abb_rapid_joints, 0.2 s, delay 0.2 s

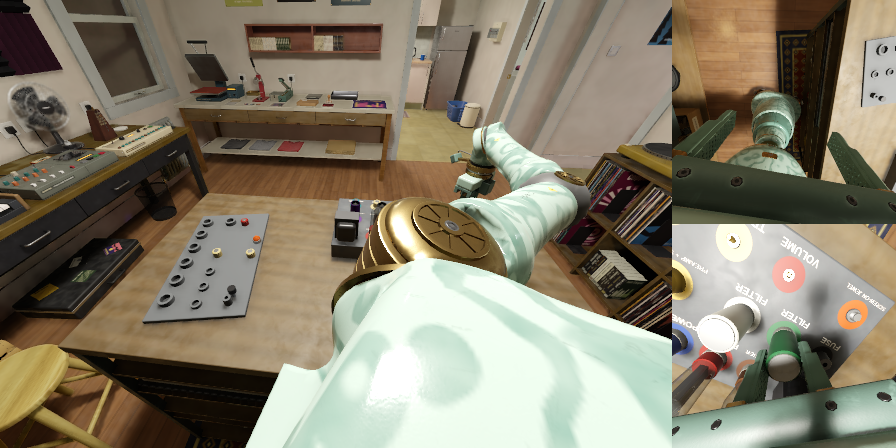R joints 108 134 -95 57 -136 109 -76, -106 -765 119, -1 0 -100, -58 -81 0, 35. L joints 135 10 -104 86 164 -107 104, 409 14 376, 0 0 -100, 0 -100 0, 110. Torso joints 379. Base. Head -72 39. Camera 73 -72 549, 24 -74 -62, -95 -31 0
T_ROB_R: MoveAbsJ [108.3,134.1,-94.7,56.8,-135.8,108.9,-76.1], vmax, fine, tool0;
T_ROB_R: g_MoveTo 35.1;
T_ROB_L: MoveAbsJ [135.2,10.2,-104.3,86.5,163.5,-106.6,104.2], vmax, fine, tool0;
T_ROB_L: g_MoveTo 110.0;
Set_torso [379.4];
Set_base [0.0,0.0,0.0];
Set_head [-72.0,39.1];

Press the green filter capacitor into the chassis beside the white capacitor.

T_ROB_R: MoveAbsJ [110.9,133.2,-97.1,54.3,-135.5,106.8,-76.3], vmax, fine, tool0;
T_ROB_R: g_MoveTo 25.2;
T_ROB_L: MoveAbsJ [135.2,9.5,-104.3,85.7,163.8,-106.9,104.3], vmax, fine, tool0;
